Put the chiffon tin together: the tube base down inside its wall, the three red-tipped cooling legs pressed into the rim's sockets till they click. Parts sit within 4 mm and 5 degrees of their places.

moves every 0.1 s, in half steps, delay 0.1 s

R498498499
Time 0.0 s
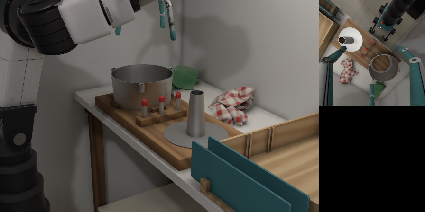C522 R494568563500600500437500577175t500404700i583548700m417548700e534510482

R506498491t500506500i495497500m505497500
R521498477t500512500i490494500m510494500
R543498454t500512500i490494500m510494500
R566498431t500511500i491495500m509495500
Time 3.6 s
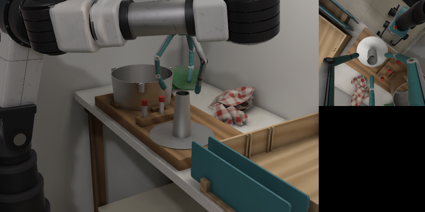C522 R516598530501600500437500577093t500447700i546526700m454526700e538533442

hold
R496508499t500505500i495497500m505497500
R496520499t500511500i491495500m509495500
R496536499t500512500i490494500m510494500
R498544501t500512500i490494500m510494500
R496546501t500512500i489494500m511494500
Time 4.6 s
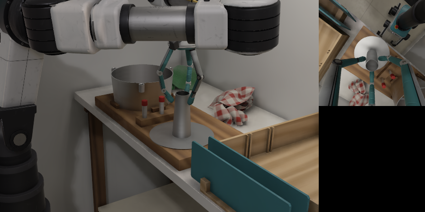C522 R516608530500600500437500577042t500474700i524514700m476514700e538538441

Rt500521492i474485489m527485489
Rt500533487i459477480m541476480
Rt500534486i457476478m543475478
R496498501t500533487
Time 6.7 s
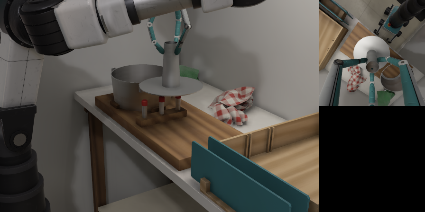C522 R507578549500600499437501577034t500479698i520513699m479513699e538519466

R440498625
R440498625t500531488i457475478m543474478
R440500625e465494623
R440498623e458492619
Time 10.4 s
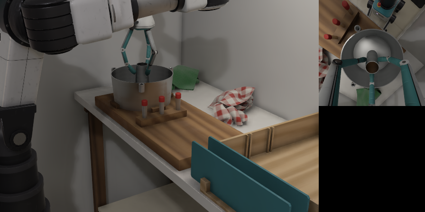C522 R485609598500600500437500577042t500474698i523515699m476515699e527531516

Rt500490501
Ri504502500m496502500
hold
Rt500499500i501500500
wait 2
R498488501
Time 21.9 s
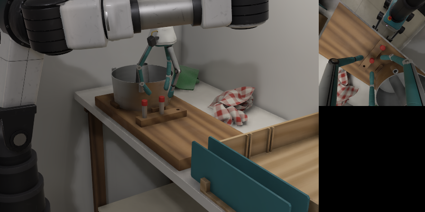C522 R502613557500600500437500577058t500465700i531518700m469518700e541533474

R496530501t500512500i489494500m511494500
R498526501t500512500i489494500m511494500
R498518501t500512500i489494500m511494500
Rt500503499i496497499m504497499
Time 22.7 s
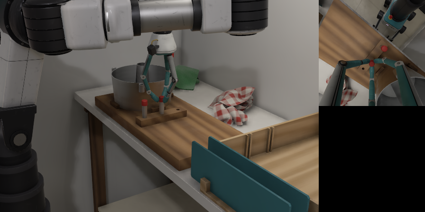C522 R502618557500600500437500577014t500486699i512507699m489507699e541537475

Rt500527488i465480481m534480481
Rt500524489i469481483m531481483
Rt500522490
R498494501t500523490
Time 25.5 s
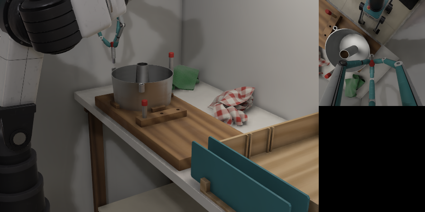C522 R460590612500600500437500577011t500488698i510506698m490506699e509518534

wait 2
R497508503
R497518505
R497526505
R497524503
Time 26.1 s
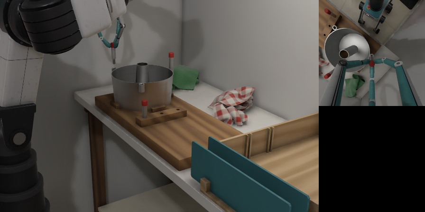C522 R460591612500600500437500577011t500488698i510506698m490506699e509518534

R496524501
R496522499
R499524498
R501526496
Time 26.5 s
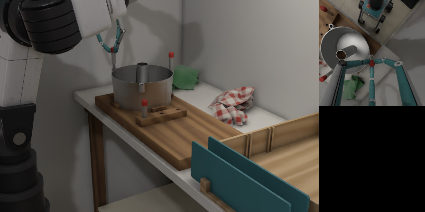C522 R460595613500600500437500577011t500488698i510506698m490506699e509521535

R501528496
R499530498
R498524499
R498526499
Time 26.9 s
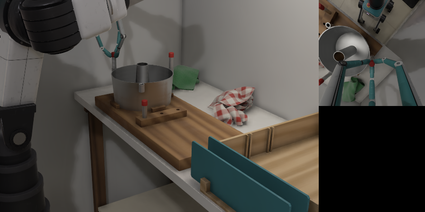C522 R461599612500600500437500577011t500488698i510506698m490506698e510523535

R498526501
R498522499t500527489i466480482m534480482
R498514499
R498504499
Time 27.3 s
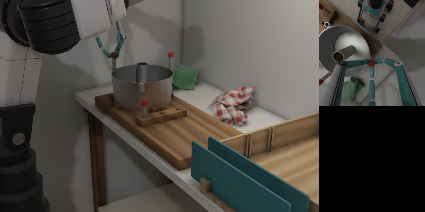C522 R460600612500600501437499577011t500488697i510506698m491506698e510524535

R498498499
R498492499
hold
hold
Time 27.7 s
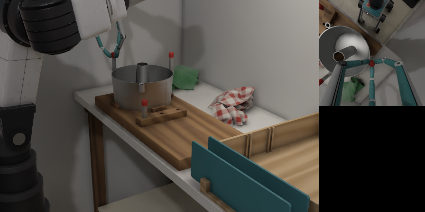C522 R461599612500600500437500577011t500488697i510506698m491506698e510524535

hold
hold
R498498501t500520492i474485487m526484487
R498502501t500507498i491495497m509495497
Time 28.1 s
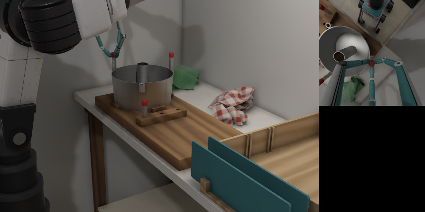C522 R461599612500600500437500577011t500488698i510506698m490506698e510523535

Rt500499500i501500500m499500500
R498498499t500499500i501500500m499501500
R498480499t500498500i501501500m499501500e496484499
R500460492t500498500i501501500m499501500
R512450464t500494500i505503500m494503500
R527454429t500488501i512506500m488506500
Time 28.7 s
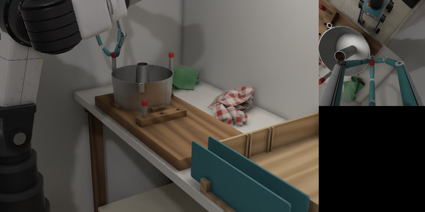C522 R461597612500600500437500577017t500485698i513508699m488508699e510521534

R544468396t500483501i515508500m484508500
R553482378t500482501i515508500m484508500
R556494368t500489500e578492386
R558498367t500495500e574494377
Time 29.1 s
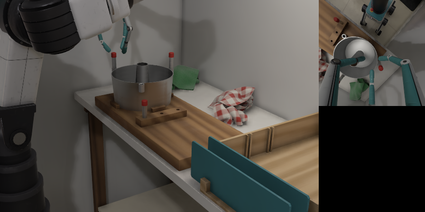C522 R467591598500600501437500577054t500466699i529517699m472516699e520518522

R558498367
R556498368
R554502367
R555510372
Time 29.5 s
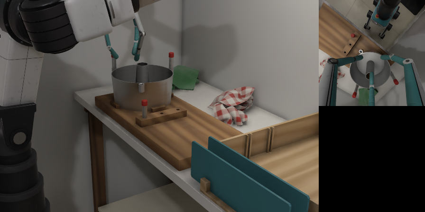C522 R477590576500600501437499577064t500461699i533519699m467519699e531517501

R550528381e539528370
R542552395e531538384
R531580423e522548417
R519596451
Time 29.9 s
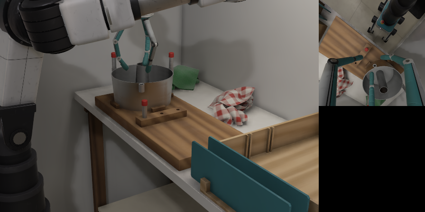C522 R486595555500600501437499577064t500461699i533519699m467519699e538521480

R509590475
R501570490
R499542498
hold
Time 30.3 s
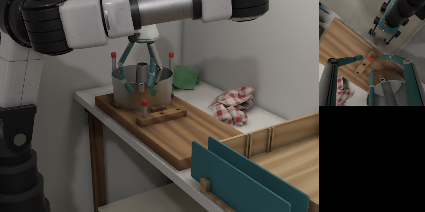C522 R489609549500600500437500577064t500461699i533519699m467519699e540530474

hold
hold
hold
R496508501t500505501i496498501m504498501
R496520501t500510501i491495501m509495501
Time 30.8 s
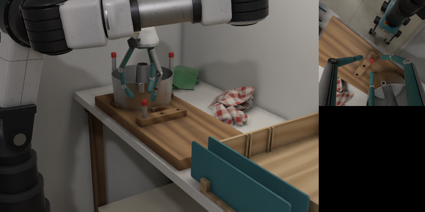C522 R489612549500600500437500577064t500461699i533519699m467519699e540532474

R496528499t500512500i490494500m510494500
R496530499t500513500i489494500m511494500
R496524499t500513500i489494500m511494500
R496518499t500512500i490494500m511494500
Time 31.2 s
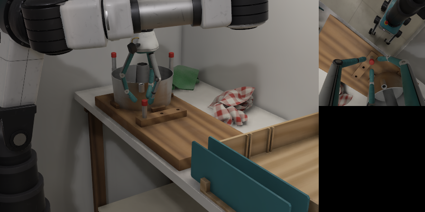C522 R489616549500600500436500577038t500475700i522513700m477513700e541534475

R498510501t500504499i496498499m504498499
Rt500513495i485491494m515491494
Rt500503500i496498500m504498500
Rt500508498i490494497m511494497
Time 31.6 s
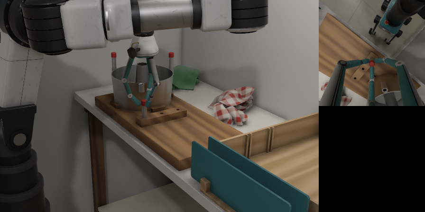C522 R489619549500600500437500577015t500487698i512507698m488507698e541536475

Rt500519493i476486489m524486489
Rt500528487i466480481m534480481
Rt500525489i468481483m532481483
Ri467480482m533481482
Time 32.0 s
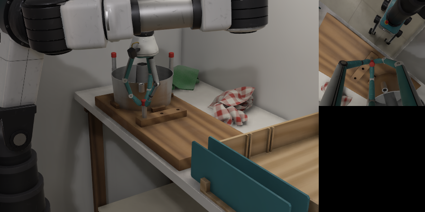C522 R489619549500600500437500577011t500489698i511507699m489506699e541536475

R498492499t500525489i466479481m534480481
R498484499
R498464499
R496440499
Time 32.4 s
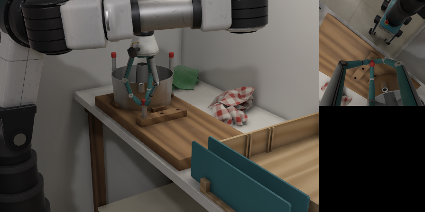C522 R489618549500600500437500577011t500489698i511507699m490506698e541536475

R496410501
R495382503e491430487
R495370517e485420502
R491372543
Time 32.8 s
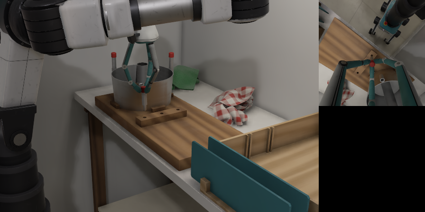C522 R489606549500600500437500577011t500489698i511507699m490506698e540528474

R485400573
R481438601
R483478601
R487506581
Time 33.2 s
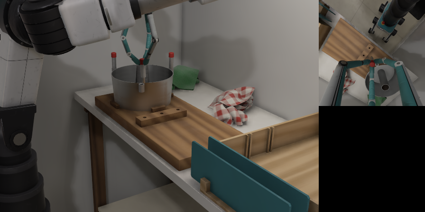C522 R487588559500600500437500577011t500489698i511507699m490506698e537517482

R491518549
hold
hold
hold
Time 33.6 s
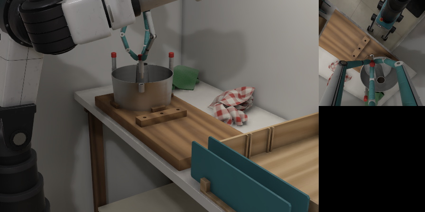C522 R486590569500600499437501577011t500489698i511507699m490506698e535518492

hold
R495508503
R495518505
R493524504e501510504
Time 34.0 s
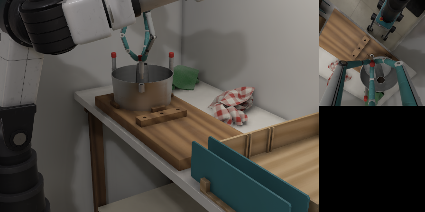C522 R486590569500600500437500577011t500489698i511507699m490506698e535519492

R495522503t500524490i465479480m535481481
R496522501
R496524499
R501526498
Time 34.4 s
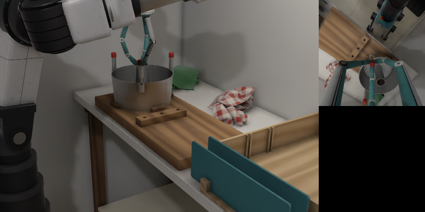C522 R485594570500600500437500577011t500489698i511507699m490507698e535520493

R503524497
R503526497
R501528498
R500526500
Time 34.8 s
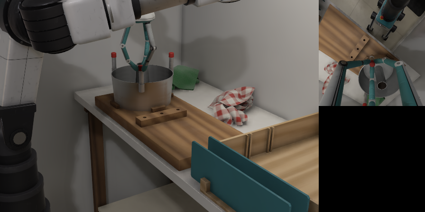C522 R486599569500600500436500577011t500489698i511507698m490507698e535523493

R498526499
Rt500526489i466480482m533480482
hold
R498512499
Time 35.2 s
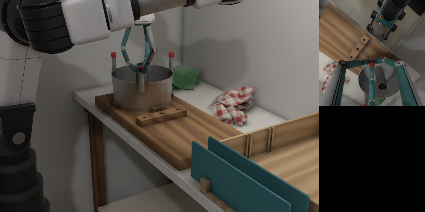C522 R486600570500600501437500577011t500489697i511506697m490506698e536524493

R499502498
R498496499
R498490499
hold
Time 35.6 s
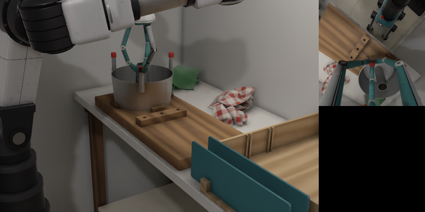C522 R486599569500600500437500577011t500489697i511506698m490506698e536524493

hold
hold
hold
hold
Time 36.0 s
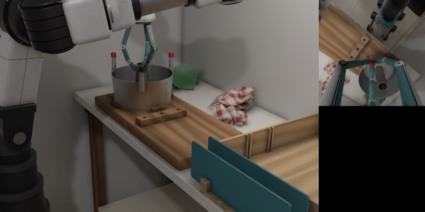C522 R486599570500600500437500577011t500489697i511506698m490506698e536523493

R496500499t500520492i474485487m526485487
R496502499t500507498i491495497m509495497
Rt500499500i501500500m499500500
R498498499t500499500i501501500m499501500
R498480501t500499500i501501500m499501500
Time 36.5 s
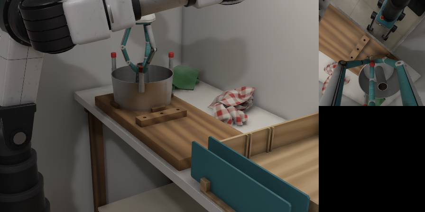C522 R486599569500600500437500577015t500487698i513507698m488507699e536523493

R498458499t500499500i501501500m499501500
R495426495t500494500i504503500m495503500e495458486
R493406486t500487501i511506501m489506501e491446479
R488398461t500482501i515508501m485508501
